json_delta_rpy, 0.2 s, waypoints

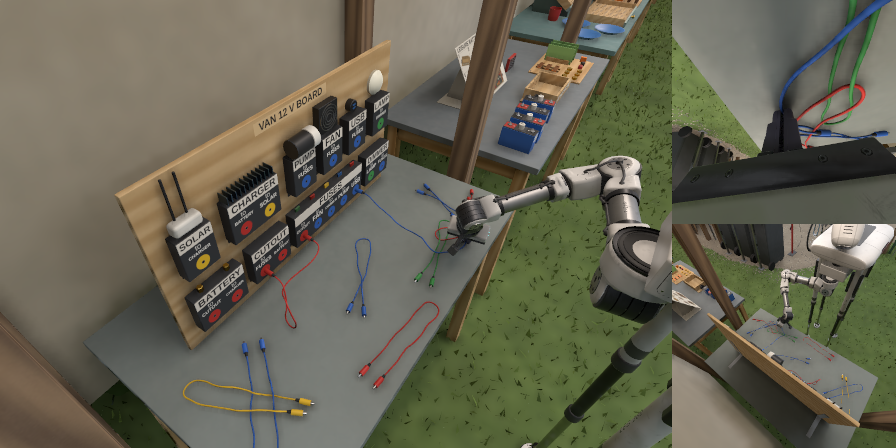R 616 -241 16, 9 -50 -86, 98 18 -1, 2. Base. Camera 383 732 946, 45 -58 -68, -80 -60 -1

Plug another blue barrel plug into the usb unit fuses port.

{"arm": {"position": {"x": 2.7, "y": 13.8, "z": 69.2}, "rotation": {"roll": -0.2, "pitch": -0.1, "yaw": 0.1}, "grip": 0.00}, "base": {"forward": 0.5, "left": 0.0, "turn_left": 0.0}}
